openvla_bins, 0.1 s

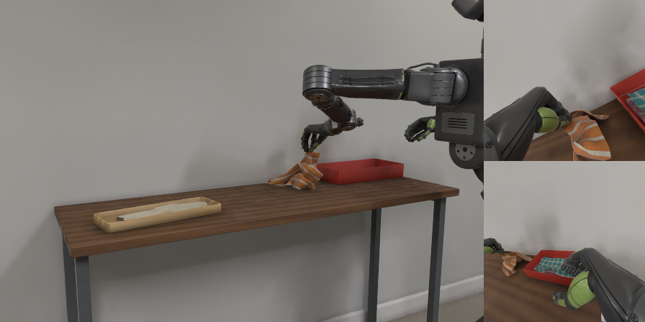R 685 -97 1803, -71 68 -17, -45 -26 85, 45, tips 15 17 124, 21 77 126, 4 77 125, -13 78 121, -27 79 110. L 266 -46 1727, -27 81 52, 51 58 -63, 0, tips 12 -46 124, 20 -47 125, 2 -50 127, -12 -47 122, -27 -49 109. Base. Camera 376, 0 -99 -16

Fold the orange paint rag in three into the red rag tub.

128 128 128 128 128 128 120 128 128 128 128 128 128 128 128 128 128 128 128 128 128 128 129 118 124 123 130 125 0 128 128 128 128 128 128 128 128 128 128 128 128 128 128 128 128 128 128
